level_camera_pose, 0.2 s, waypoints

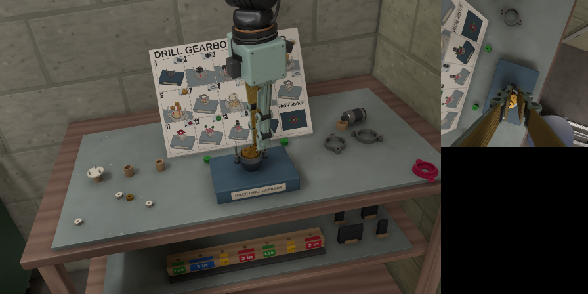R 41 501 755, 0 100 0, 33 0 -94, 15. Camera 637, -6 56 82, 99 11 0
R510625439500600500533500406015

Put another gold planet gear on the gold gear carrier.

R510626439500600500533500406008
